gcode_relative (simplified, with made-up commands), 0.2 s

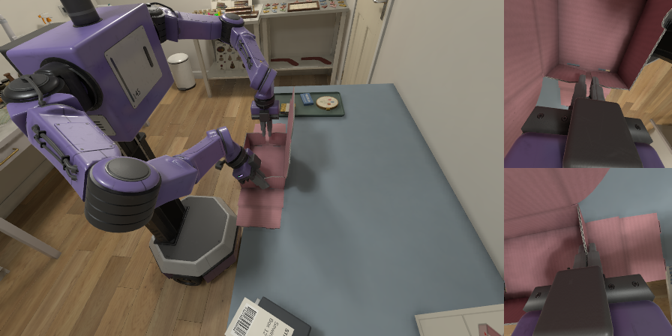R 465 -119 33, 54 0 -84, 0 -100 0, 6. L 457 99 70, 0 0 -100, -100 1 0, 11. Base. Camera 545 -588 623, -16 66 -73, 99 13 -10

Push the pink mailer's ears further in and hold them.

T1 G91 G1 X0.0 Y0.0 Z0.0 A0.0 B0.0 C0.0 S0.0
T2 G91 G1 X-0.4 Y0.3 Z9.1 A0.0 B0.0 C0.0 S13.3
